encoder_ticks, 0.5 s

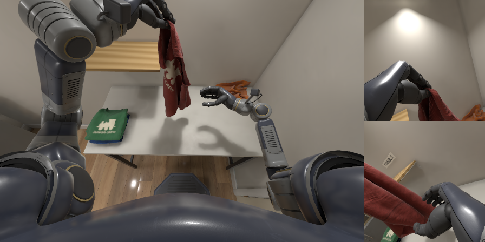R joints 81 29 -81 100 98 -54 16, 473 -103 262, -5 98 -20, 100 5 0, 54, tips 15 13 124, 21 81 125, 4 82 125, -13 82 122, -28 84 110. L joints 34 73 -40 119 50 -69 49, 491 34 546, 46 -61 -65, -73 16 -67, 0, tips 14 -41 125, 23 -51 126, 5 -51 126, -13 -47 121, -28 -49 109. Torso joints 630. Base. Head 0 60. Camera 100 0 695, 50 0 -87, 0 -100 0
2970,2376,1127,3184,3159,1434,2233,54,15,13,124,21,81,125,4,82,125,-13,82,122,-28,84,110,2437,2873,1592,3399,2618,1259,2609,0,14,-41,125,23,-51,126,5,-51,126,-13,-47,121,-28,-49,109,630,0,0,2048,2047,2730

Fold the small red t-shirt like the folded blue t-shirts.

2990,2371,1120,3203,3136,1446,2258,54,15,13,124,21,82,125,4,82,125,-13,82,122,-28,84,110,2408,2867,1570,3424,2506,1232,2688,0,19,-72,110,19,-33,117,5,-42,121,-13,-47,121,-28,-50,109,630,0,0,2048,2046,2728
